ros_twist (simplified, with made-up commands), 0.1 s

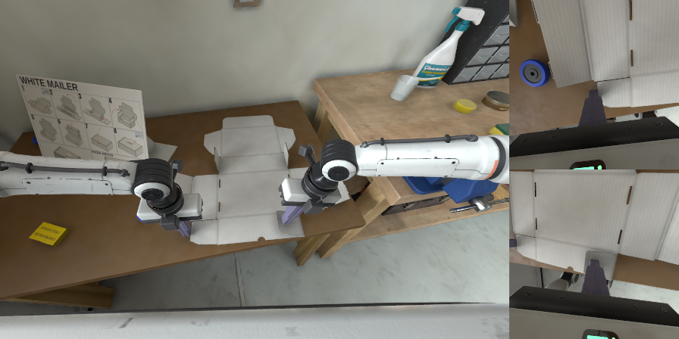R 372 -97 36, -2 24 -97, 7 -97 -24, 0. L 351 187 12, 0 4 -100, 8 -100 -4, 0. Base. Head -1 53. Camera 143 -1 570, 60 -1 -80, -2 -100 0

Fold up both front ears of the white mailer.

right_twist: {linear: {x: -0.001, y: 0.014, z: -0.052}, angular: {x: 0.24, y: 0.04, z: 0.00}}
right_gripper: {position: 0.000}
left_twist: {linear: {x: 0.000, y: -0.015, z: 0.000}, angular: {x: 0.00, y: 0.00, z: 0.00}}
left_gripper: {position: 0.000}
cmd_vel: {linear: {x: 0.000, y: 0.000}, angular: {z: 0.00}}
head: {pan: 0.00, tilt: 0.00}
